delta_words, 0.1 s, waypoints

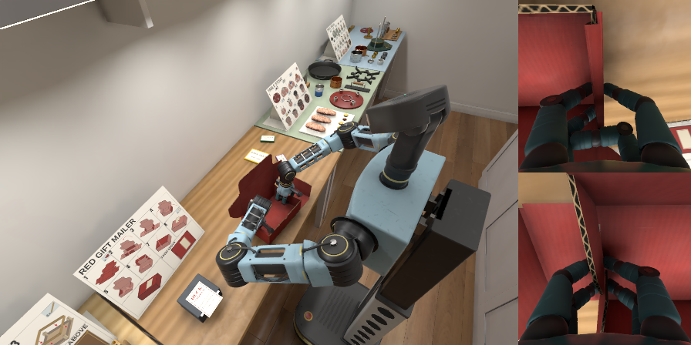R 60 1039 782, -2 100 3, -65 1 -76, 0, tips 20 -10 131, 19 4 126, -19 6 127, -19 -8 127. L -98 1007 608, -23 96 15, -65 -4 -75, 7, tips 19 3 128, 19 -20 131, -19 -17 127, -19 -27 83. Base. Camera 1059, -5 73 69, 100 7 0

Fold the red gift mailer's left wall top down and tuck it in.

R down 2 near 1 tipnear 1t500510496i500488493m500487493r500514493 L right 3 down 12 away 1 tipnear 3 ccw 1 tipleft 2 close 7t500491496i500503499m500512496r500499506 B501499499
